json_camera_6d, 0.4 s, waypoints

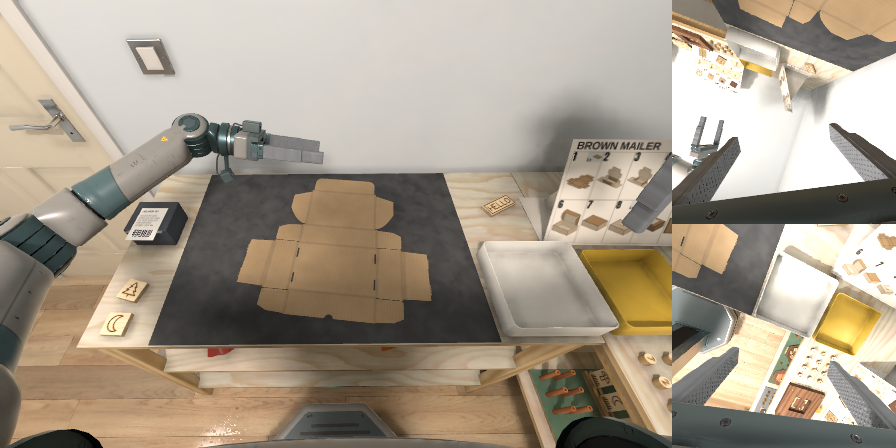R 471 -23 396, 15 69 71, 96 -29 8, 128. L -45 -164 654, 98 9 16, -11 -42 90, 128. Base. Head -1 52. Camera 718, 0 -62 -79
{"right": {"position": [0.471, -0.023, 0.396], "rotation": [-0.255, -0.668, 0.699, 0.955, -0.285, 0.076], "gripper": 0.128}, "left": {"position": [-0.045, -0.164, 0.654], "rotation": [-0.143, 0.906, 0.399, -0.108, -0.415, 0.903], "gripper": 0.128}, "base": [0.000, 0.000, 0.000], "head": [-0.020, 0.902]}

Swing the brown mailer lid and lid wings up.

{"right": {"position": [0.476, -0.018, 0.394], "rotation": [-0.308, -0.554, 0.774, 0.908, -0.414, 0.065], "gripper": 0.128}, "left": {"position": [-0.058, -0.153, 0.676], "rotation": [0.266, 0.929, -0.258, -0.063, 0.283, 0.957], "gripper": 0.128}, "base": [0.000, 0.001, -0.001], "head": [-0.020, 0.901]}
